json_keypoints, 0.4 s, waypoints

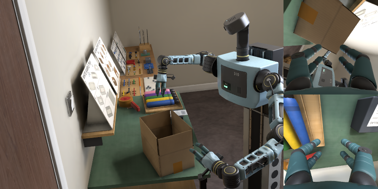R 280 -524 948, 25 5 -97, 38 91 14, 50, tips 19 -33 131, 19 33 131, -19 34 131, -19 -33 131. L 516 216 954, -2 -100 0, 50 -1 87, 44, tips 18 30 131, 19 -30 131, -19 -30 131, -19 30 131. Base. Camera 1245 1256 1756, -39 -84 -37, -88 46 -11
{"right": {"points": [250.0, -529.7, 1064.1, 266.3, -555.9, 943.0, 293.0, -492.0, 952.9], "thumb": [18.6, -33.0, 131.1], "index": [18.6, 33.1, 131.0], "middle": [-18.6, 33.6, 130.8], "ring": [-18.6, -33.2, 130.6]}, "left": {"points": [518.9, 335.8, 953.8, 532.4, 215.5, 981.7, 500.3, 216.2, 926.1], "thumb": [18.1, 30.1, 130.7], "index": [18.6, -30.3, 131.2], "middle": [-18.6, -30.0, 131.2], "ring": [-18.6, 30.2, 131.1]}, "base": [0.0, 0.0, 0.000]}

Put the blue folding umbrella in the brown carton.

{"right": {"points": [234.4, -575.8, 998.8, 210.2, -632.0, 889.7, 237.5, -569.3, 873.9], "thumb": [18.6, -33.8, 131.1], "index": [18.6, 33.4, 131.1], "ring": [-18.6, -33.4, 130.6]}, "left": {"points": [519.3, 335.5, 953.7, 532.8, 215.2, 981.8, 500.6, 215.8, 925.7], "thumb": [18.2, 30.6, 131.6], "index": [18.6, -30.5, 131.2], "middle": [-18.6, -29.6, 131.3], "ring": [-18.6, 29.7, 131.2]}}
